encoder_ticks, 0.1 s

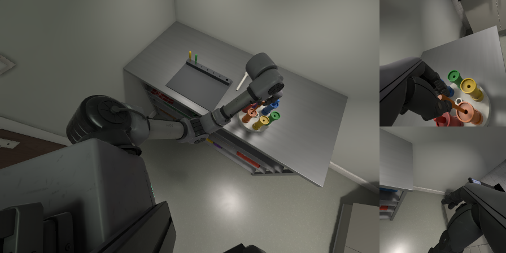R joints -9 120 130 72 -39 61, 486 -386 1225, 0 0 -100, 100 0 0, 96, tips 15 -12 123, 26 105 124, 5 106 125, -16 106 122, -40 102 103. L joints 37 -2 100 10 -101 -14, 609 228 1094, 1 1 -100, -94 34 -1, 7, tips 15 -36 124, 21 -56 125, 5 -59 125, -12 -42 56, -28 -40 51. Torso joints 766. Base. Head 69 69. Camera 180 52 1613, 13 34 -93, 93 -36 0
1945,3414,3522,2871,1604,2743,96,15,-12,123,26,105,124,5,106,125,-16,106,122,-40,102,103,2469,2029,3186,2159,902,1885,7,15,-36,124,21,-56,125,5,-59,125,-12,-42,56,-28,-40,51,766,0,0,2048,2829,2830

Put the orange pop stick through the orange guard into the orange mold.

1945,3413,3522,2871,1603,2743,96,15,-12,123,26,105,124,5,106,125,-16,106,122,-40,102,103,2462,2030,3189,2161,911,1885,0,16,-51,119,20,-49,122,5,-50,121,-12,-42,56,-27,-39,52,766,0,0,2048,2829,2830
